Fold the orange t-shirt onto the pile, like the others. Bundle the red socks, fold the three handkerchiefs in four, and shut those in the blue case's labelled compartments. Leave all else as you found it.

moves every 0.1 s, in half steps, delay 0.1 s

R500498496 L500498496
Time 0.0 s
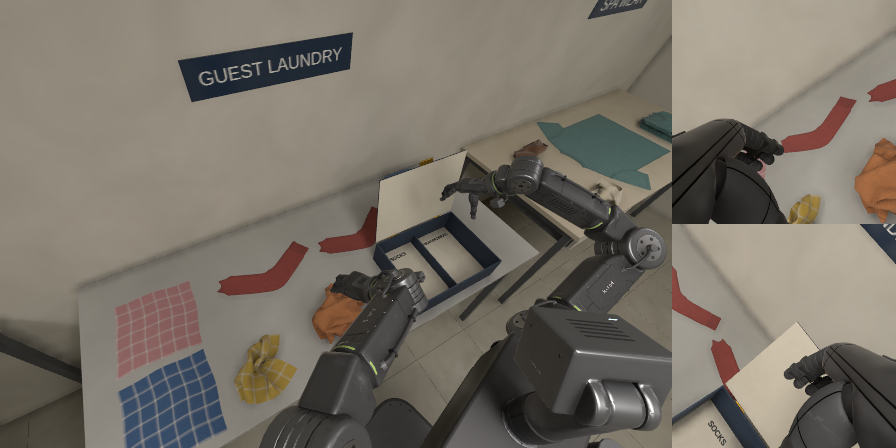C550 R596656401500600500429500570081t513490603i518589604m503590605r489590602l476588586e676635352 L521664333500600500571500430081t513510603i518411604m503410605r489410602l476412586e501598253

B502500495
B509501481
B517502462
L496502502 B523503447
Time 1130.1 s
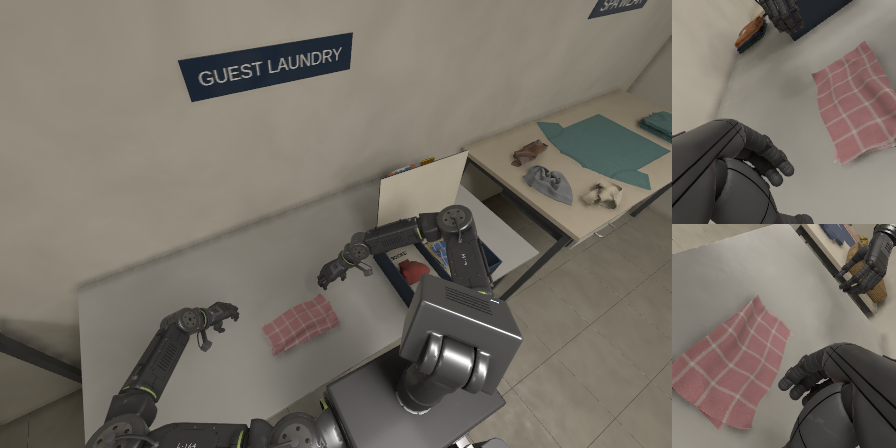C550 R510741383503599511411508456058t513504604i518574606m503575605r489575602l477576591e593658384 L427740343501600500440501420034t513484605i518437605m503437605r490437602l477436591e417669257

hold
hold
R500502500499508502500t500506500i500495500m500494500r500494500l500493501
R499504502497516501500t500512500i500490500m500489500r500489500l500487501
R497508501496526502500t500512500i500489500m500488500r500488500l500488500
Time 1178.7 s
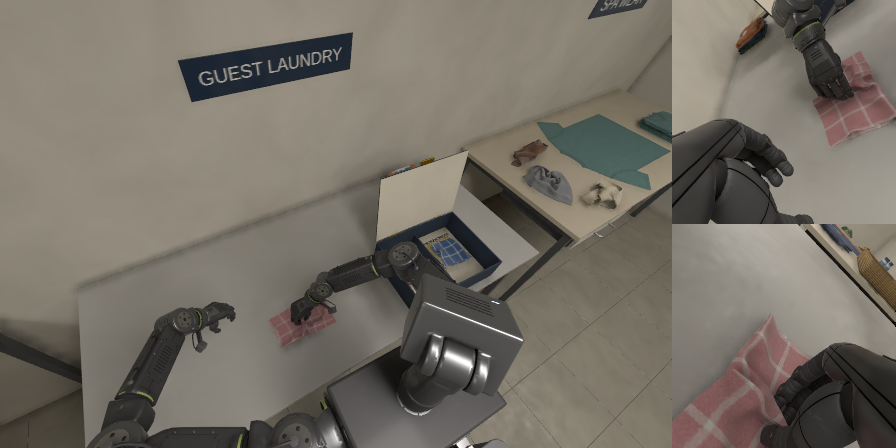C550 R482774362500600500412500453009t512526605i518550606m504545605r490538602l477541592e564690375 L425737342500600501440501420034t513484605i518437605m503438605r489437602l477435592e417670255

Ri500493500m500495500
Ri500493499m500495500
Ri500492498
Rt500506499i500496498m500499499
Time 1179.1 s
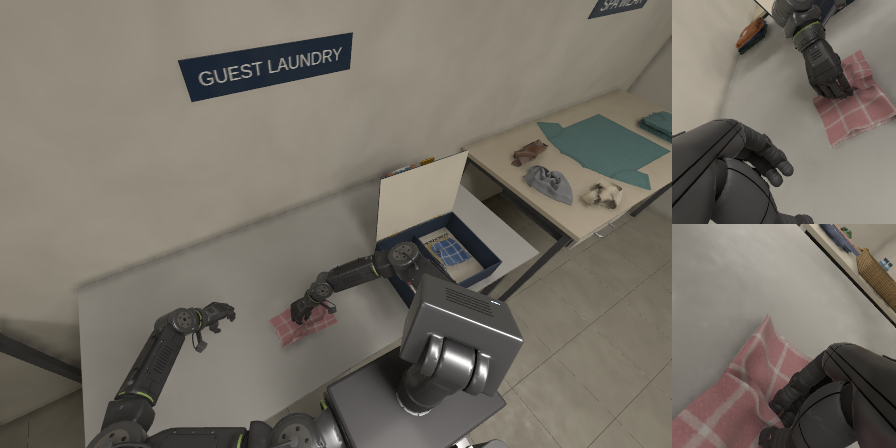C550 R482774362500600500412500453006t513524605i518545606m504541606r490538602l477540592e564690375 L425737342500600501440501420034t513484605i518437605m503438605r489437602l477435592e417669255

Rt500511498i500496499m500499499
Rt500516496i499494498m500498499
hold
Rm500497499
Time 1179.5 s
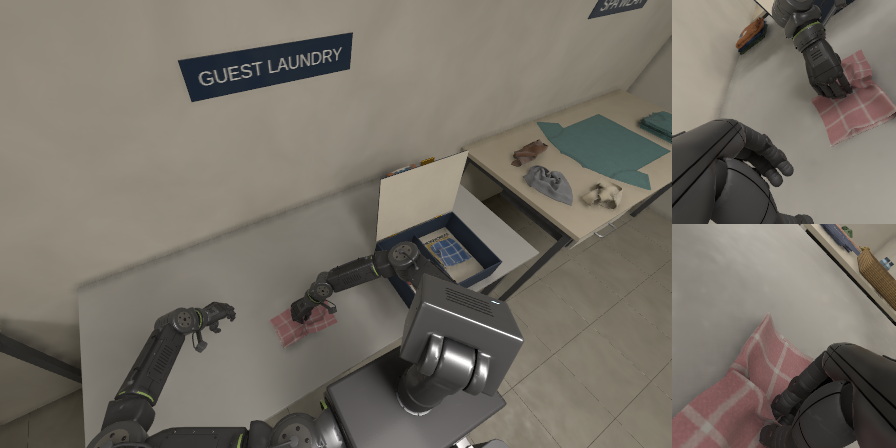C550 R482774362500600501412501453000t513527605i518541605m503539605r490538602l477540592e564690375 L425737342500600501440501420034t513484605i518437605m503438605r489437602l477435592e417669256

hold
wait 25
R504500498
R504494498
R504484498
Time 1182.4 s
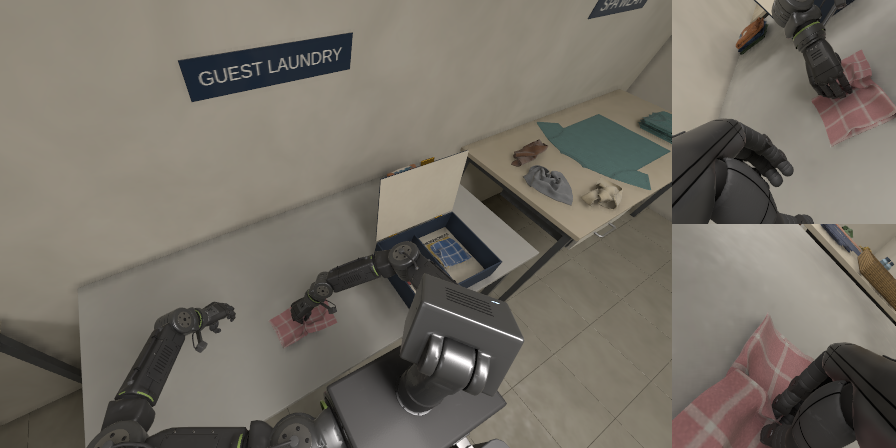C550 R482774362500600501412501453000t513527605i517541605m503539605r490538602l477540592e564690375 L425737342500600501440501420034t513484605i518437605m503438605r489437602l477435592e417670255

R503474499
R503468499
R504466498t501513496e501472510
R504466498
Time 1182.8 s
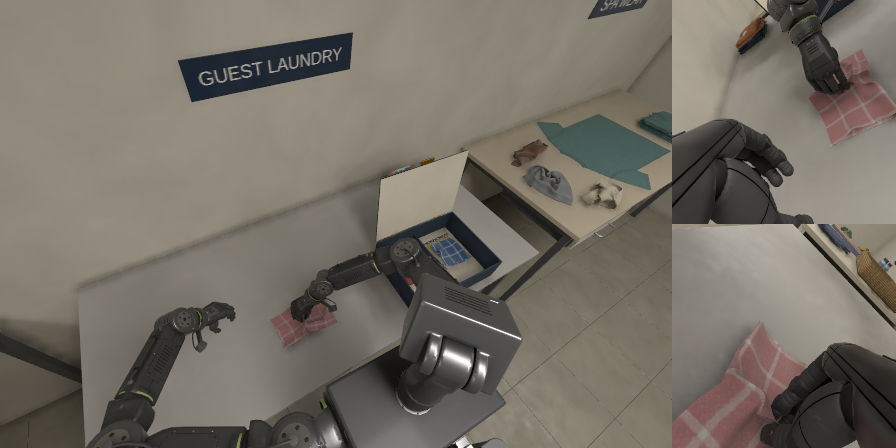C550 R483769362500600501412501453000t513527605i517541605m503539605r490538602l477540592e565686377 L425737342500600501440501420034t513484605i518437605m503438605r489437602l477435592e417669255

R503466499
R503464499
R503460499
R503456499
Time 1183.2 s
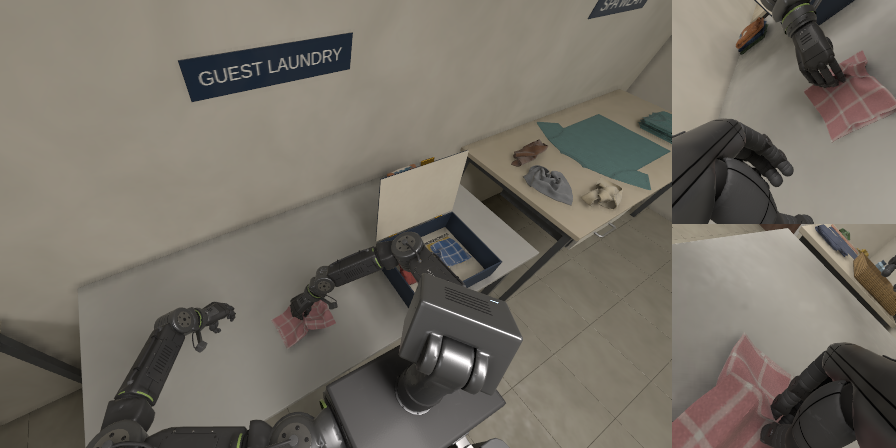C550 R483763362500600501412501453000t513527605i517541605m503539605r490538602l477540592e566681379 L425737342500600501440501420034t513484605i518437605m503438605r489437602l477435592e417669255

R503454499
R501452498
R502452497e500468507
R503452499e505464507
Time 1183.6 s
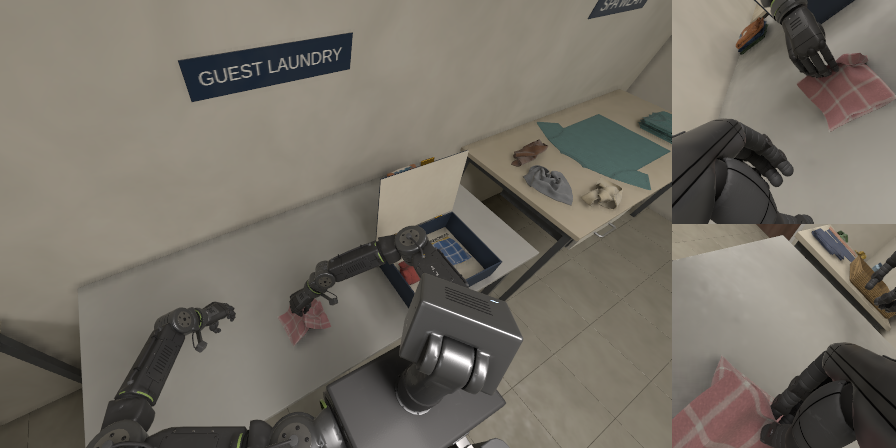C550 R482756362500600501412501453000t513527605i517541605m503539605r490538602l477540592e567677380 L425737342500600501440501420034t513484605i518437605m503438605r489437602l477435592e417669255

R504452498
R503448499
R503444499
R503440499
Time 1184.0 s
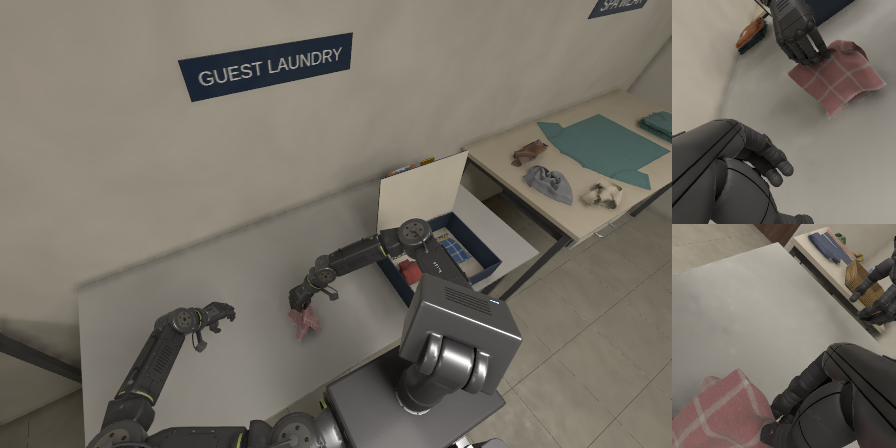C550 R482747362500600501412501453000t513527605i517541605m503539605r490538602l477540592e568671381 L425737342500600501440501420034t513484605i518437605m503438605r489437602l477435592e417669255

R503436499
R503434499e507460504
R503436499
R504446498
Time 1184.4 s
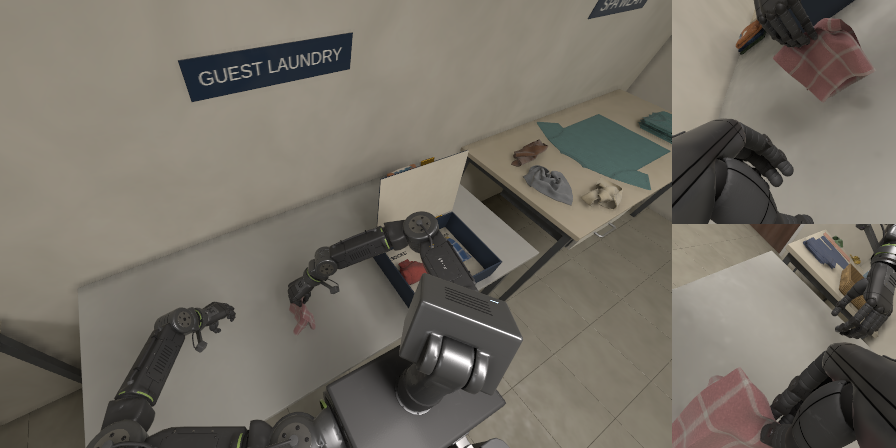C550 R482736362500600501412500453000t513527605i517541605m503539605r490538602l477540592e570664382 L425737342500600501440501420034t513484605i518437605m503438605r489437602l477435592e417670255

R504458498
R504474498
R503488499
hold
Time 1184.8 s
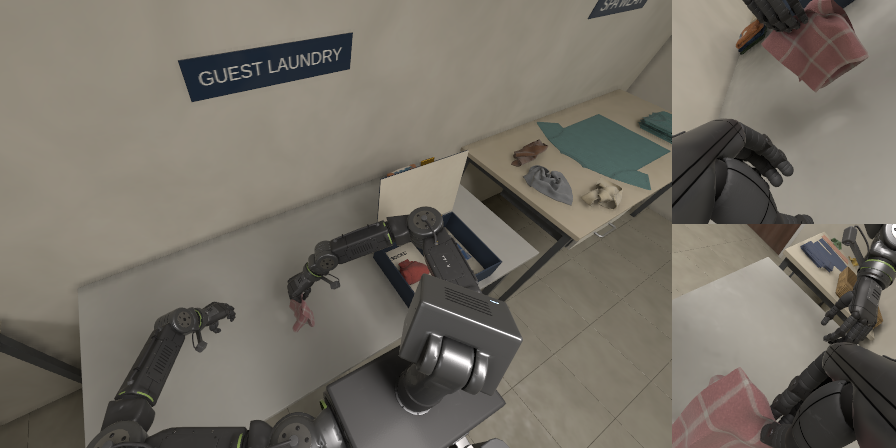C550 R483730362500600501412501453000t513527605i517541605m503539605r490538602l477540592e571659382 L425737342500600501440501420034t513484605i518437605m503438605r489437602l477435592e417670255

hold
hold
hold
hold
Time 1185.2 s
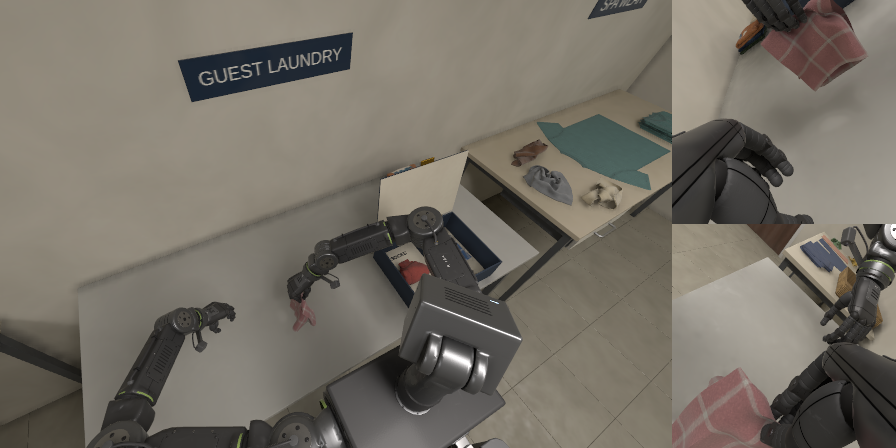C550 R483730362500600500412501453000t513527605i517541605m503539605r490538602l477540592e571659382 L425737342500600501440501420034t513484605i518437605m503438605r489437602l477435592e417670255

hold
hold
hold
hold
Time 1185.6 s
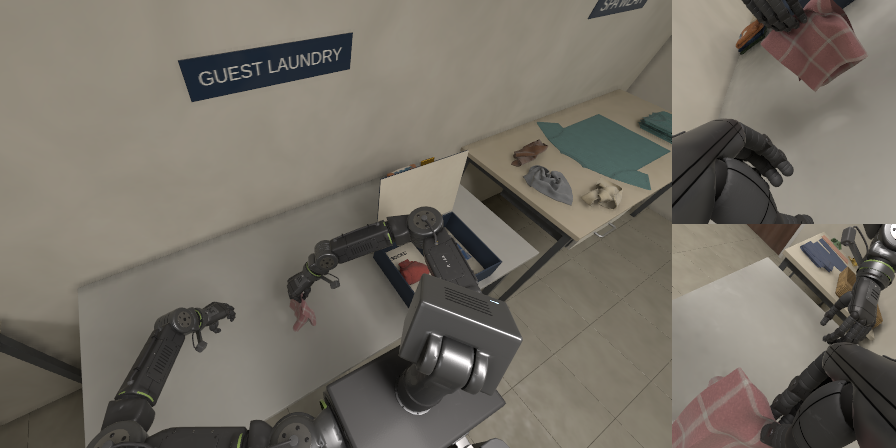C550 R483730362500600500412501453000t513527605i517541605m503539605r490538602l477540592e571659382 L425737342500600501440501420034t513484605i518437605m503438605r489437602l477435592e417670255

hold
hold
hold
hold
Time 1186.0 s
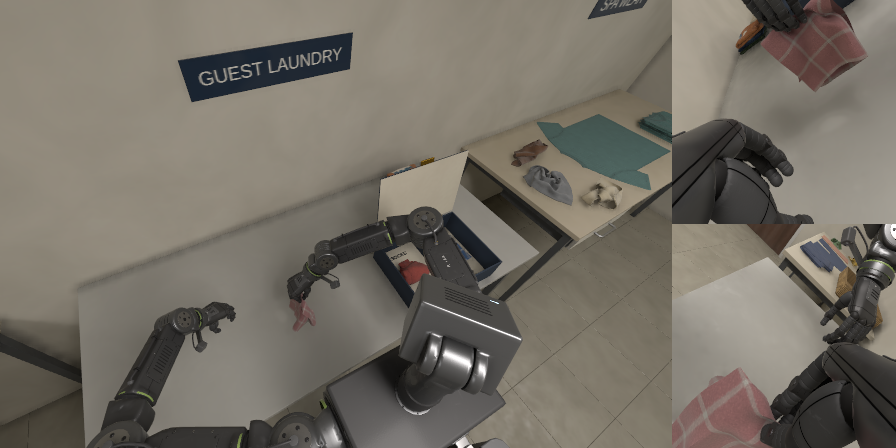C550 R483730362500600500412501453000t513527605i517541605m503539605r490538602l477540592e571659382 L425737342500600501440501420034t513484605i518437605m503438605r489437602l477435592e417670255

hold
hold
hold
hold
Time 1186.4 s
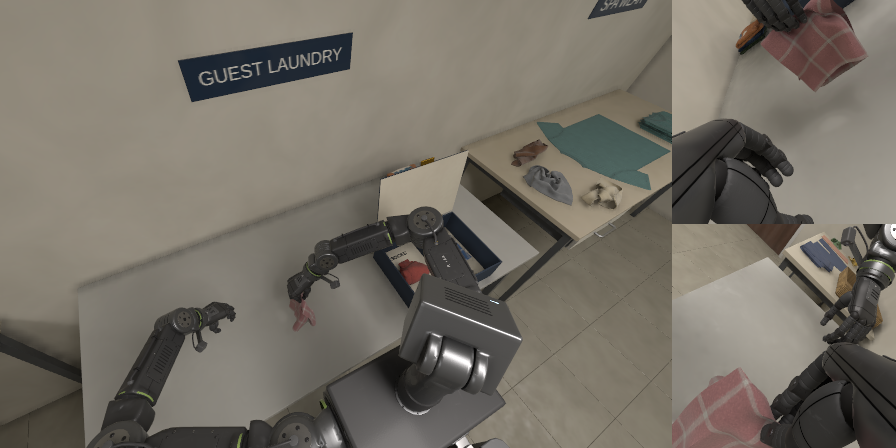C550 R483730362500600500412501453000t513527605i517541605m503539605r490538602l477540592e571659382 L425737342500600501440501420034t513484605i518437605m503438605r489437602l477435592e417670255

hold
R519486504500504500500
R533476510500510500500
R550464517500518500500
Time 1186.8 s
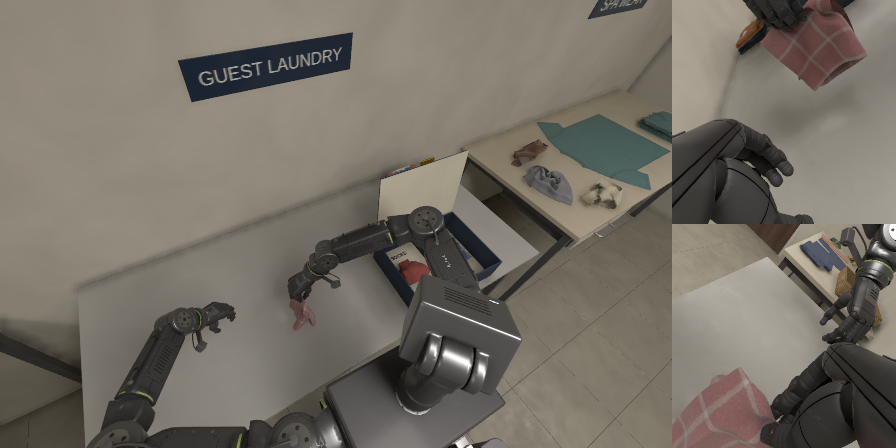C550 R485728362500600500411501455000t513527605i517541605m503539605r490538602l477540592e574657383 L425737342500600501440501420034t513484605i518437605m503438605r489437602l477435592e417670255

R555460520500524500500e554454503
R560456523500528500500e560448500
R563456523500528500500e565446496
R568458526500528500500e571452493
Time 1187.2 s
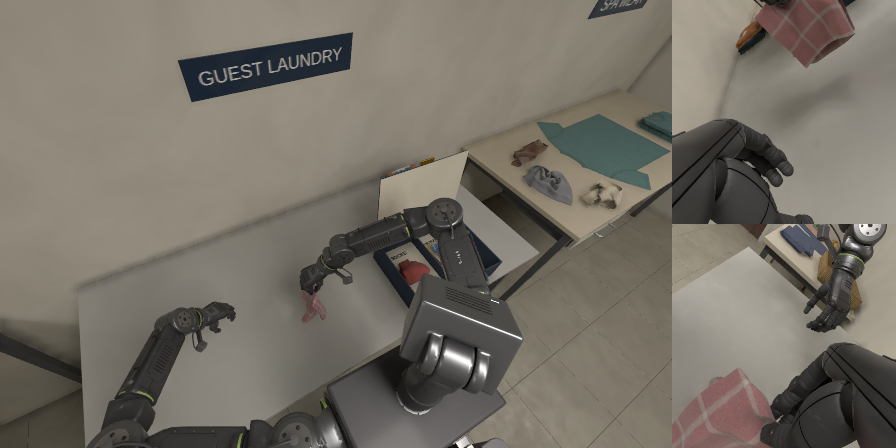C550 R494721366500600501405500470000t513527605i517541605m503540605r490538602l477540592e584648383 L425737342500600501440501420034t513484605i518437605m503438605r489437602l477435592e417669255

R570460527498528499500e575458490
R573464529498530499500
R576470528498530499500
R578476529500528500500 L503498499
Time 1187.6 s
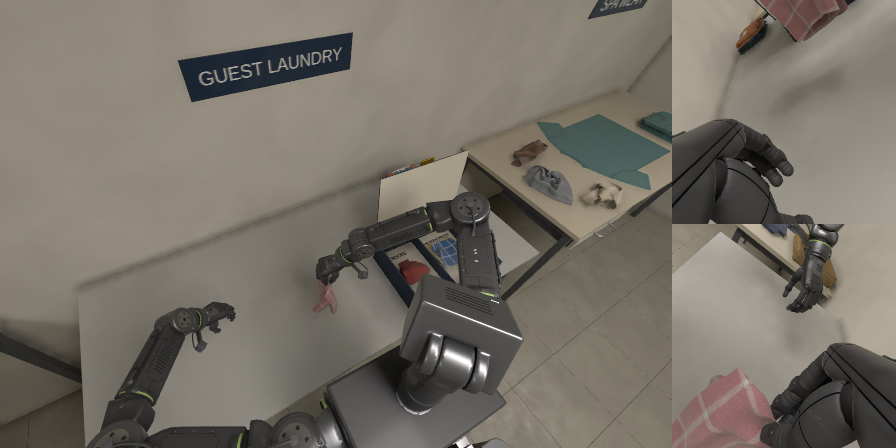C550 R507714371500600500401500487000t513527605i517541605m503540605r490538602l477540592e598642381 L425737342500600501440501420034t513484605i518437605m503438605r489437602l477435592e417669255

R578480529500528500500
R579482532500528500500e591518479
R580484533501528498500
R580486533500528500500
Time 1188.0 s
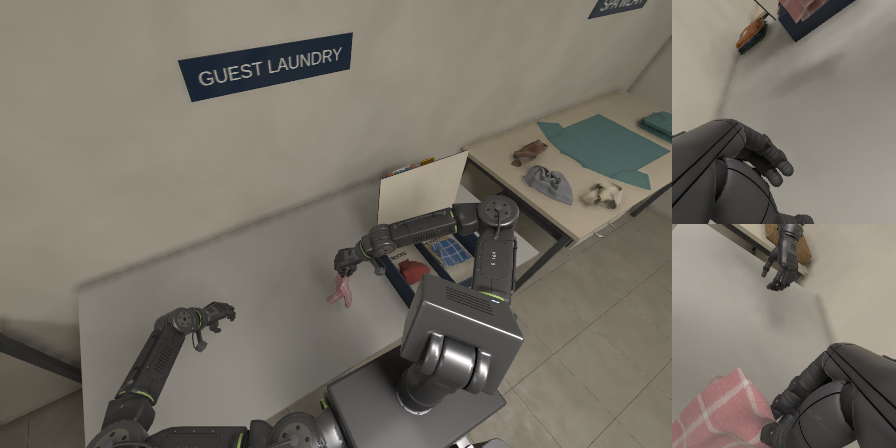C550 R520711377499600500400499504000t513527605i517541605m503540605r490538602l477540592e615643376 L425737342500600501440501420034t513484605i518437605m503438605r489437602l477435592e417669255

R581486531500528500500e587534465
R580486530500530500500
R581486531501530498500
R580486533501528498500
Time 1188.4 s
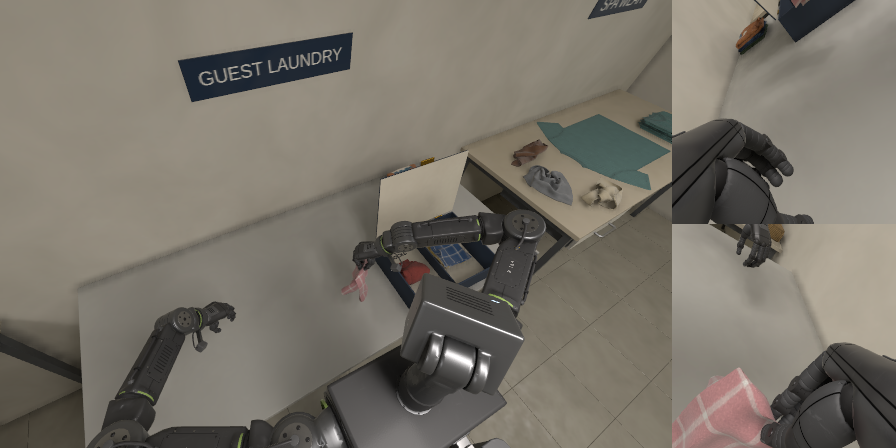C550 R534709383499600500403499522000t513527605i517541605m503540605r490538602l477540592e630649369 L425737342500600501440501420034t513484605i518437605m503438605r489437602l477435592e417669255

R580486533500528500500
R582488534500528500500
R584490535500528500500
R586492536501526498500
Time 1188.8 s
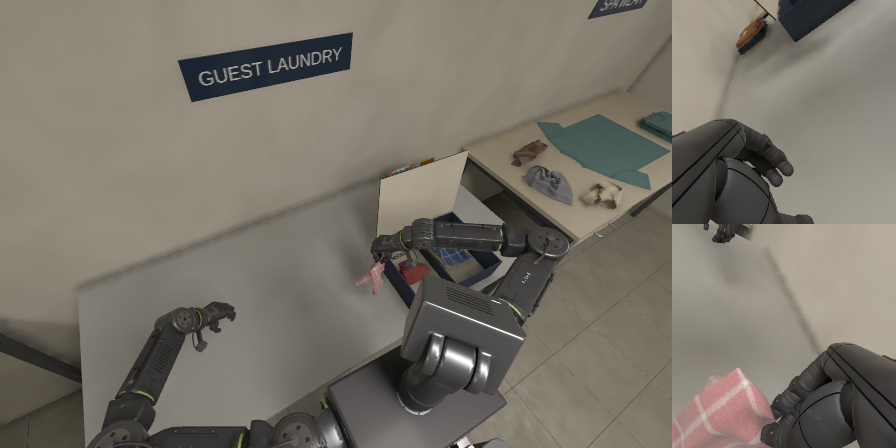C550 R549706389498600501408498539000t513528605i517541605m503540605r490538602l477540592e643655360 L425737342500600501440501420034t513484605i518437605m503438605r489437602l477435592e417670256

R588494535501524498500
R588496535501524498500
R589498538500524500500
R591498539500524500500
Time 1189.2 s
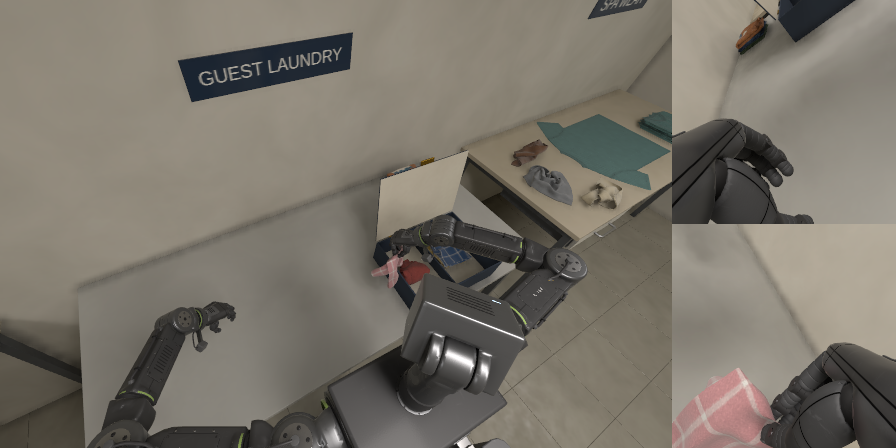C550 R564706395498600501415498552000t513528605i517541605m503540605r490538602l477540592e652662349 L425737342500600501440501420034t513484605i518437605m503438605r489437602l477435592e417670256

R591498539501524498500
R592500537501524498500e524536451
R592500537501524498500e519536455
R591500539500524500500
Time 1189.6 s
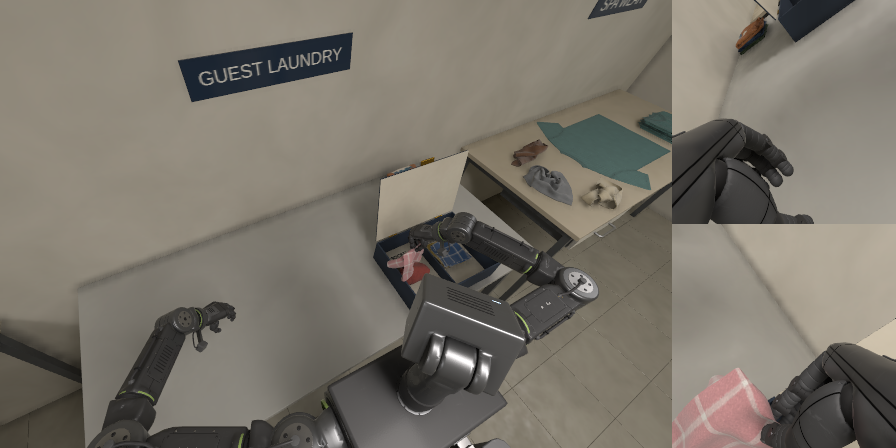C550 R578706401498600501422497563000t513528605i517541605m503540605r490538602l477540592e656667341 L425737342500600500440501420034t513484605i518437605m503438605r489437602l477435592e417670256

R589500538500524500500
R589500538501524498500
R589500538501522498500
R589502538501520498500e506518478
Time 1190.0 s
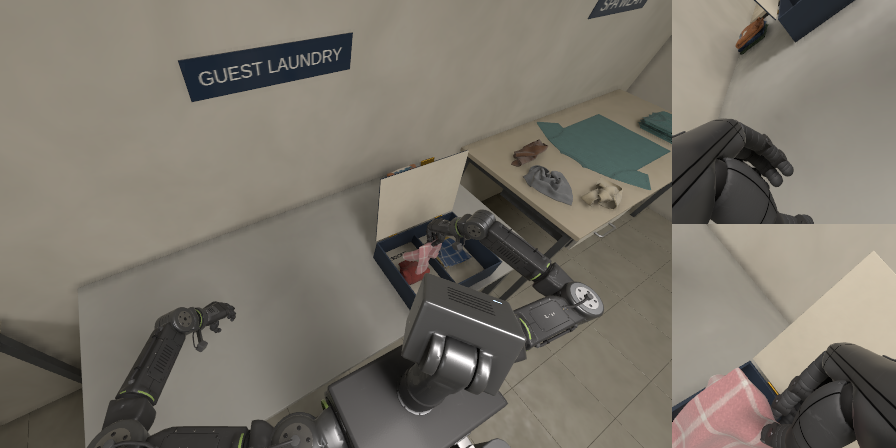C550 R596706409498600502433497574000t513528605i517541605m503540605r490538602l477540592e659672333 L425737342500600500440501420034t513484605i518437605m503438605r489437602l477435592e417669256

R589504538502518501500
R588508539503516499500
R588510539503514499500
R586510538501512498500
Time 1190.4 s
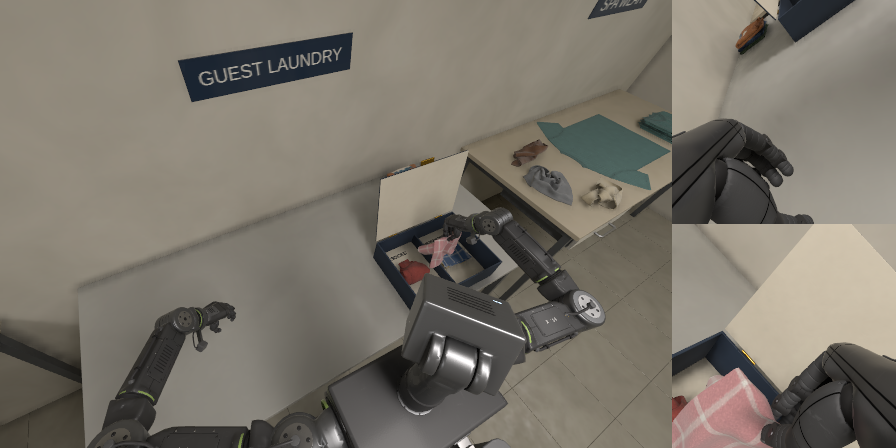C550 R611707416498600503441496581000t513528605i517541605m503540605r490538602l477540592e659675330 L425737342500600500440501420034t513484605i518437605m503438605r489437602l477435592e417669256

R586512538501512498500e498504503
R585512540503512499500
R584512539503512499500
R580510537503512499500
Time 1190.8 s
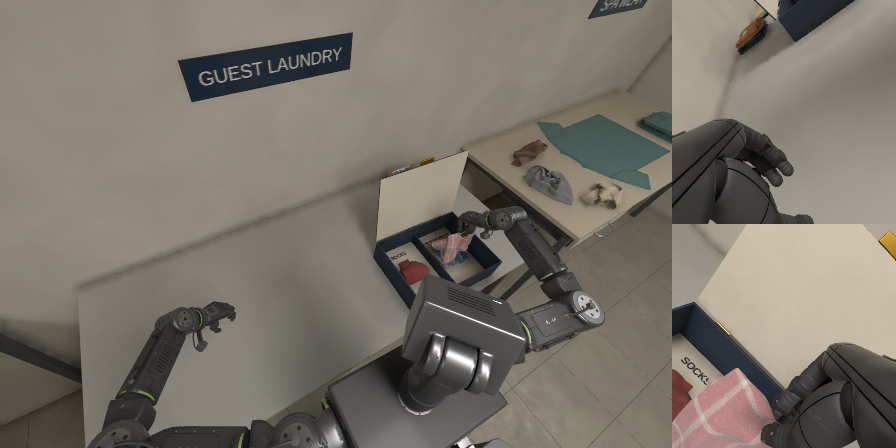C550 R625710422498600503446496584000t513528605i517541605m503540605r490538602l477540592e659675331 L425737343500600500440501420034t513484605i518437605m503438605r489437602l477435592e417669256

R577510535503512499500
R570508531503510499500
R560508528501508498500
R538504518
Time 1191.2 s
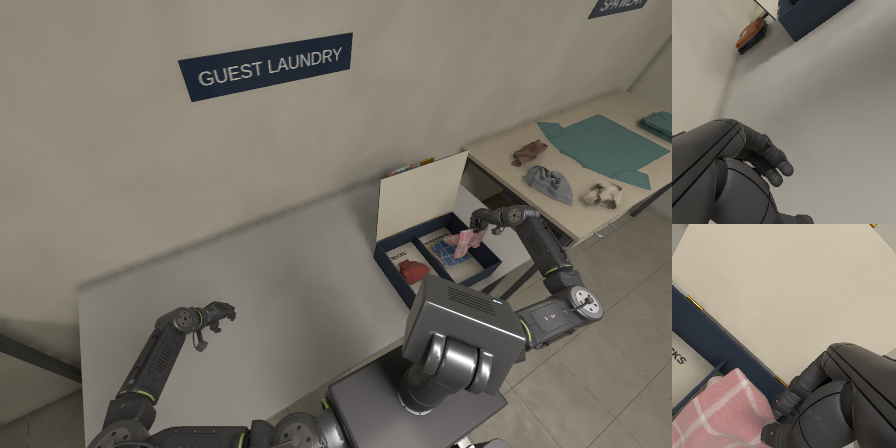C550 R638712428497600504452495587000t513528605i517541605m503540605r490538602l477540592e659673333 L425737343500600500440501420034t513484605i518437605m503438605r489437602l477435592e417669256

R519500507
hold
hold
hold
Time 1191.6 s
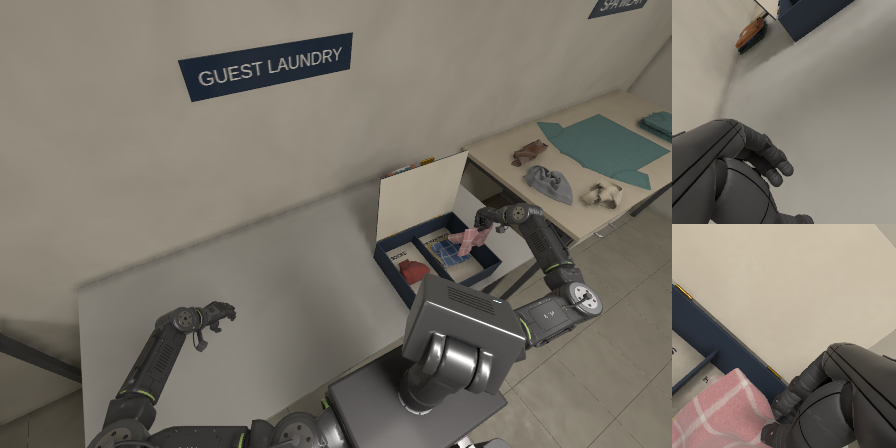C550 R642712430498600504453496588000t513528605i517541605m503540606r490538602l477540592e658672335 L425737343500600500440500420034t513484605i518437605m503438605r489437602l477435592e417669256

hold
hold
R497498498
hold
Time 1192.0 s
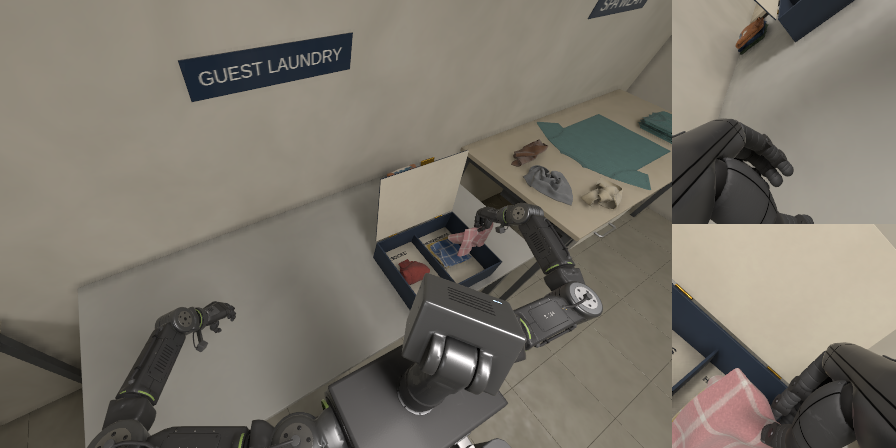C550 R642712430498600504453496588000t513528605i517541605m503540606r490538602l477540592e658672335 L425737343500600500440500420034t513484605i518437605m503438605r489437602l477435592e417669256

hold
hold
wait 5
R511498481
R522496462e507528467
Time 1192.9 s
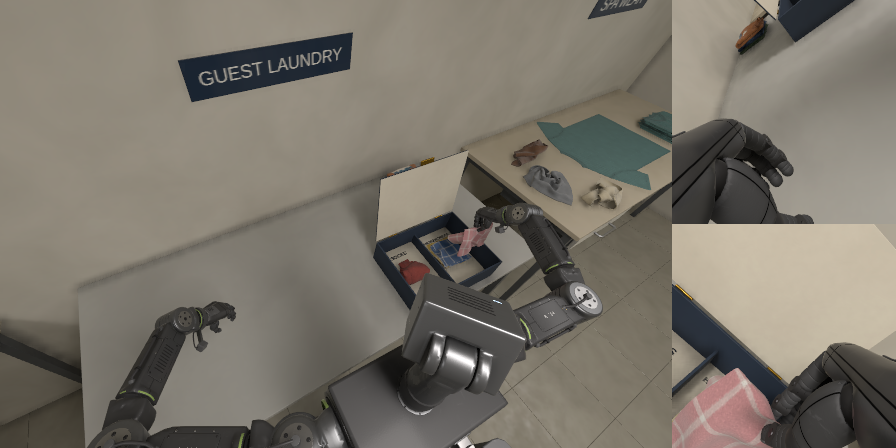C550 R642712430498600504453496588000t513528605i517541605m503540606r490538602l477540592e658672334 L425737343500600500440500420034t513484605i518437605m503438605r489437602l477435592e417669256

R534496441
R540496431
R547498423
R548500421499500502500
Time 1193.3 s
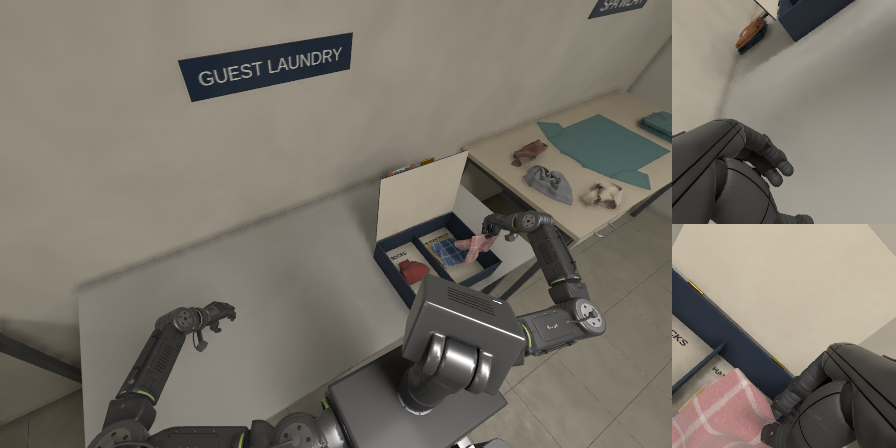C550 R648712419498600505453495588000t513528605i517541605m503540606r490538602l477540592e660679324 L425737342500600500440501420034t513484605i518437605m503438605r489437602l477435592e417670256

R546502420
R545506422
R542510423498500499500e505506436
R540512426497500498500e507490437
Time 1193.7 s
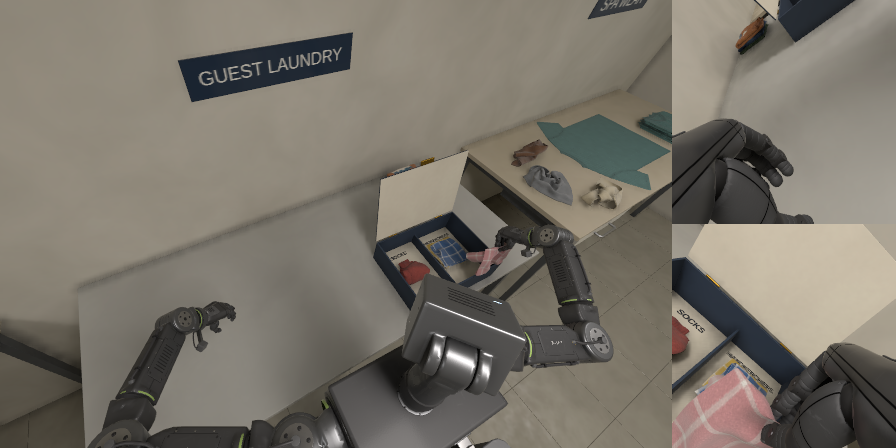C550 R656713405498600505453495588000t513528605i517541605m503540606r490538602l477540592e661683312 L425737343500600500440501420034t513484605i518437605m503438605r489437602l477435592e417670256

R536518431e506484439
R534522437497500498500
R529532445497500498500
R525540452494500499500
